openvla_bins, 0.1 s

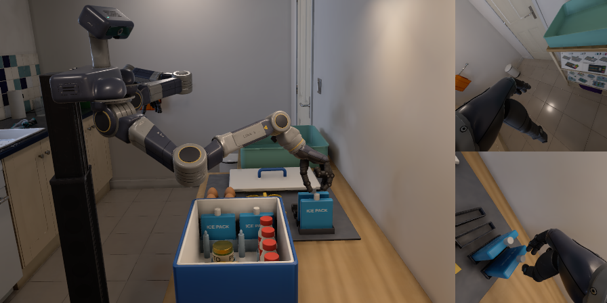R 276 110 1249, 11 99 -1, 97 -10 21, 29, tips 15 25 125, 24 68 125, 6 69 126, -10 40 66, -22 39 60. L -389 -199 2059, 4 96 26, -58 24 -78, 96, tips 15 12 123, 21 -106 124, 4 -106 125, -13 -107 122, -28 -104 102. Base. Camera 612, -4 -96 -27

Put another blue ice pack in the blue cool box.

128 132 130 129 128 128 73 128 130 128 128 126 128 128 126 128 128 128 128 128 128 128 128 128 128 128 128 128 255 128 128 128 128 128 128 128 128 128 128 128 128 128 128 128 128 128 128
